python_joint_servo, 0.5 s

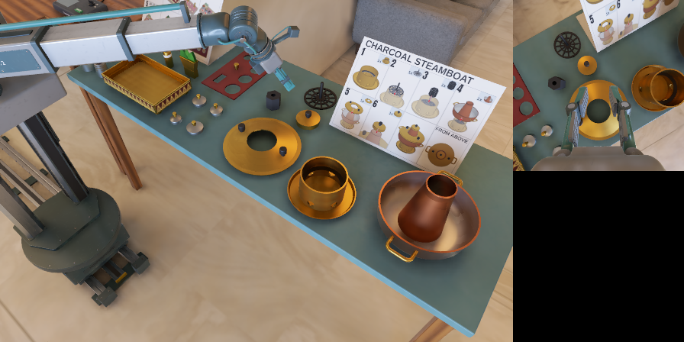R joints -37 96 196 163 12 -68 153, 763 585 245, 26 44 -86, 88 -47 2, 36. Torso joints 660. Base. Camera 1271 -148 936, -41 48 -78, 78 63 -3
arm.servo_j([-0.638, 1.682, 0.196, 0.163, 0.217, -1.189, 2.663])
arm.gripper.move(0.036)
torso.move(0.660)
base.move(0.000, 0.000, 0.000)

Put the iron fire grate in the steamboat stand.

arm.servo_j([-0.778, 1.647, 0.234, 0.202, 0.237, -1.131, 2.674])
